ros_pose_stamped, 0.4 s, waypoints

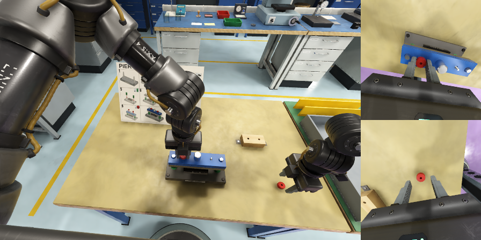R 353 -373 53, 1 0 -100, -100 0 -1, 50. L 394 16 131, 0 0 -100, 1 -100 0, 25. Base. Camera 127 5 629, 66 5 -75, 8 -100 0
right_pose: {position: {x: 0.3532, y: -0.3728, z: 0.0525}, orientation: {x: -0.708, y: 0.706, z: -0.002, w: 0.002}}
right_gripper: {position: 0.0499}
left_pose: {position: {x: 0.3940, y: 0.0161, z: 0.1314}, orientation: {x: 1.000, y: 0.007, z: 0.000, w: 0.001}}
left_gripper: {position: 0.0247}
base: {forward: 0.0000, left: 0.0000, turn_left: 0.000}

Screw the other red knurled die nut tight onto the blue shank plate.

right_pose: {position: {x: 0.3533, y: -0.3723, z: 0.0528}, orientation: {x: -0.708, y: 0.706, z: -0.002, w: 0.002}}
left_pose: {position: {x: 0.3941, y: 0.0169, z: 0.1312}, orientation: {x: 1.000, y: -0.012, z: 0.000, w: 0.001}}
left_gripper: {position: 0.0347}
